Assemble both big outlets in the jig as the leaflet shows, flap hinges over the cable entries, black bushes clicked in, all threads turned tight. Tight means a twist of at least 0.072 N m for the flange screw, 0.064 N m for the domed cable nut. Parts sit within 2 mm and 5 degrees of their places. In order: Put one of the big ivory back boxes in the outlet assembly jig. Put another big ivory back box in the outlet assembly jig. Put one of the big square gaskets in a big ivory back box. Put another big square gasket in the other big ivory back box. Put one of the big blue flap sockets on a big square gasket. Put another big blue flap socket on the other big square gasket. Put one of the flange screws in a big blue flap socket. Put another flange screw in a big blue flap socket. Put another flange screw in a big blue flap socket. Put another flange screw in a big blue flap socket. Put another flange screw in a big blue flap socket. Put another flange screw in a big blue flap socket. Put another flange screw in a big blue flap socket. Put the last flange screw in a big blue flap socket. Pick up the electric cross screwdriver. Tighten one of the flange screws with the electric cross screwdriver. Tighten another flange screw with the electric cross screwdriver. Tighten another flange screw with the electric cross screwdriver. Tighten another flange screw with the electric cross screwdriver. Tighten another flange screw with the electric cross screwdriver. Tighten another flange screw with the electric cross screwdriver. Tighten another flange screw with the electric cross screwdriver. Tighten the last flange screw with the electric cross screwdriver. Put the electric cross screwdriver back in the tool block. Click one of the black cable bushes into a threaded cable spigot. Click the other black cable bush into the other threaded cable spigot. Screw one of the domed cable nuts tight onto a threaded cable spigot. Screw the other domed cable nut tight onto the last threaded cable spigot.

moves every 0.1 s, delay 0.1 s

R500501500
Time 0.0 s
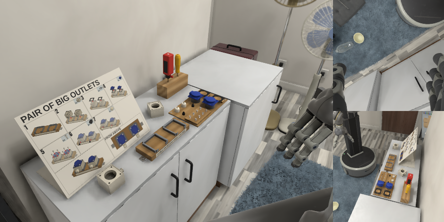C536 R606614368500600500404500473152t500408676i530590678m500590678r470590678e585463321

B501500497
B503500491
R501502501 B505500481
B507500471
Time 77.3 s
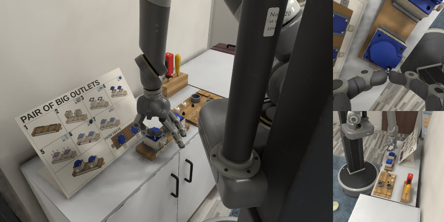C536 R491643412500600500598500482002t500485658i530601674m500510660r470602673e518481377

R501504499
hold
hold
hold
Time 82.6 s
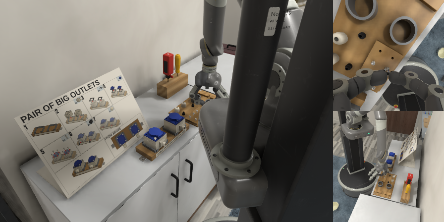C536 R544650474499600500598501482001t500486658i530613667m500510660r470613667e548495427

R455474459
R452481457
R450486457i500496502r500495502
R449490456i500495503r500495503
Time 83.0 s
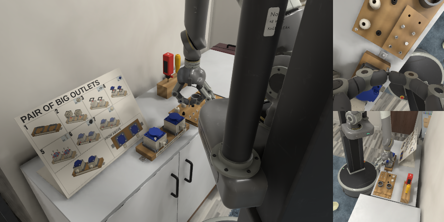C536 R523638457500600500598501482001t500486658i530606671m500510660r470606671e537483407

R449494455
R450498455
R451502457500500500500
R460509465
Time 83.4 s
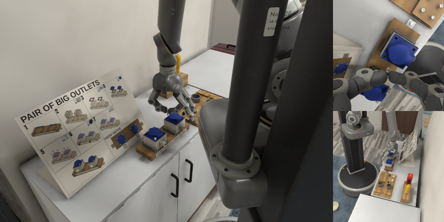C536 R500636437500600500598500481001t500486658i530601674m500510660r470601673e527480390

R472514475
R487511488
R498505496
R502501499
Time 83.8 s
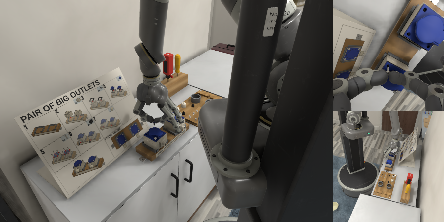C536 R489640429501600500598499481001t500486658i530601674m500510660r470601674e518483383

hold
hold
hold
R501505499
R501509498
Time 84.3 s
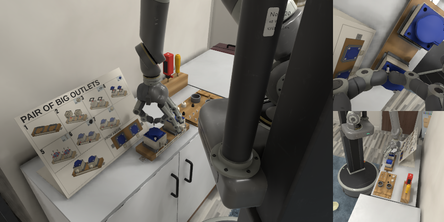C536 R489640429500600500598500481001t500486658i530601674m500510660r470601674e519483383

R501509498
R501507499
R502506499
R502505499
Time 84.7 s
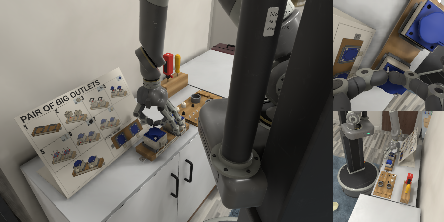C536 R489643428500600500598500481001t500486658i530601674m500510660r470601674e517484385

R501504499
hold
hold
R501504500
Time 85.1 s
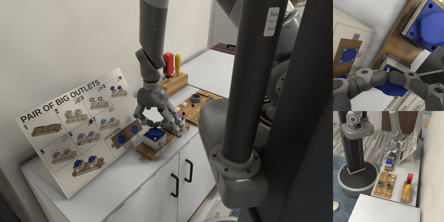C536 R489644428500600500598500481001t500486658i530601674m500510660r470601674e516485386

R501506500t500502498m500496498r500499500
Rt500501500m500499500r500499500
Rt500499500m500501500r500501500
Rt500498500m500503501r500501500
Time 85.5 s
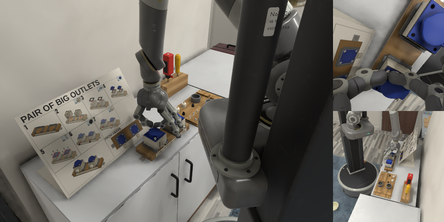C536 R489646429500600500598500482001t500485658i530601674m500510659r470600674e516486387

Rt500496500m500504501
Rt500495500m500505501
Ri500512493m500508501r500511493
R502501499i500516490m500505500r500515491
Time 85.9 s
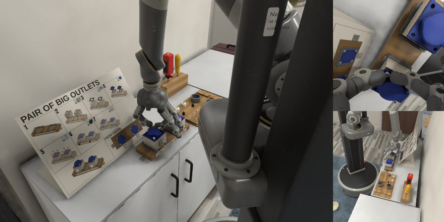C536 R489646428500600500598500482008t500482658i530601674m500513660r470601674e516486387

Ri500515490m500504500r500515490
Ri500511492m500501500r500513490
R502499500i500509493r500509492
R505492503m500499500
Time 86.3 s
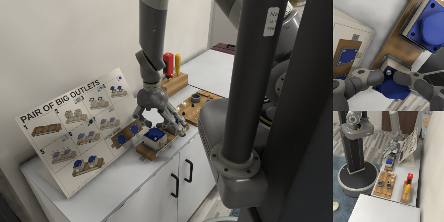C536 R489646428500600500598500481015t500480658i530618663m500518660r470618663e516486387

R511485509i500504496r500503497
R525486523r500502498
R539493537e505509528
R547500545
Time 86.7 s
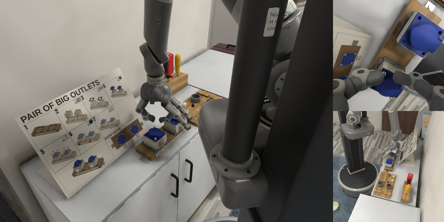C536 R494640434500600501598500482014t500480658i530624658m500518660r470624657e521483388

R550505548
R550510547
R550514547
R548519547
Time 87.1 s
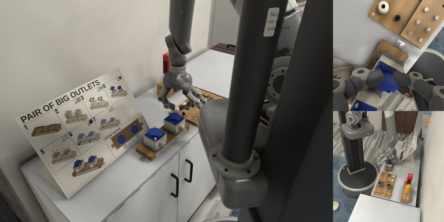C536 R515642455500600500598500482014t500480658i530625657m500518660r470624657e531485405

R546524544
R538531536500500500500
R528536525
R515531513
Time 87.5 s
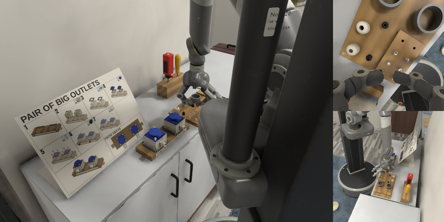C536 R534652474500600499598500482014t500480658i530625657m500518660r470624657e540495423

R505521503
R501511498
hold
hold
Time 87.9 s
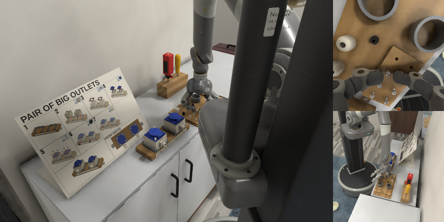C536 R537662478500600499598500482014t500480658i530625657m500518660r470624657e542503431

hold
R502500499
R502499499t500505500m500496500
Rm500495500
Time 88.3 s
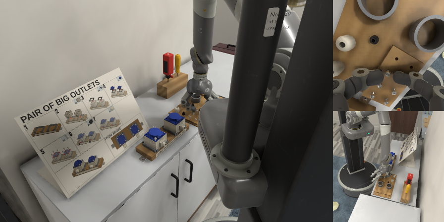C536 R538662478500600500598500482014t500480658i530625657m500518660r470624657e542503431

Rt500505500m500495500
Rt500504500m500495500
Rt500504500m500495500
Rt500504500m500495500
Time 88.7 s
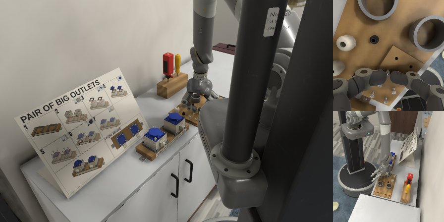C536 R538661478500600500598500482004t500485658i530625657m500512660r470624657e542503430

Rt500500499i500499501m500498499r500500501
Rt500502497i500494505m500495496r500496503
R502500499i500493506r500493506
R502491498t500504498i500492506m500494497r500493506
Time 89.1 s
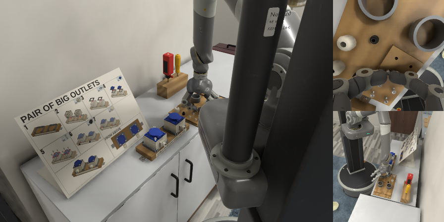C536 R538661478500600500598500482002t500485658i530623658m500510660r470624658e542503430

R501480497i500492506m500495498r500492506
R496468490i500492506r500492506
R489460480i500492505r500492505
R481460468i500492505r500492505
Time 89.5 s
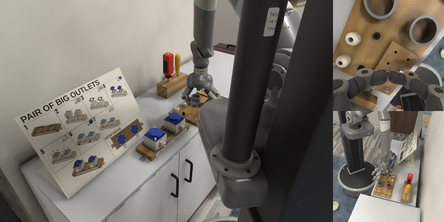C536 R537652476500600500598500482001t500486658i530613666m500510660r470614665e542496424

R475467458i500492505r500492505
R472476453i500493504r500493504
R470484450i500494503r500493504
R468495448
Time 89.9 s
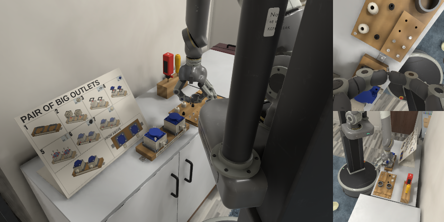C536 R526637459500600500598500482001t500486658i530604672m500510660r470605671e538482406

R470504451
R478514463
R487520477500500501500
R496515489
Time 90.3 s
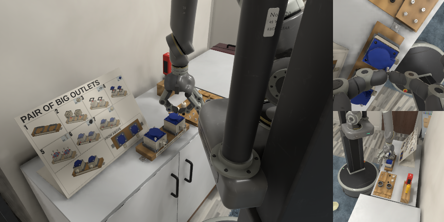C536 R513638439501600500598499482001t500486658i530600673m500510660r470600674e531479394

hold
hold
R501501500
hold
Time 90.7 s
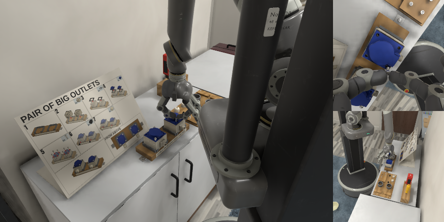C536 R511641436500600500598500482001t500486658i530600673m500510660r470600674e530480395

R500504499
R500505498
R501506498
R502507498
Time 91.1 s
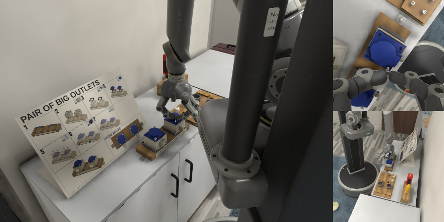C536 R510642436500600500598500482001t500486658i530600673m500510660r470600674e529481395

R502507499
R501506499
hold
R502503499
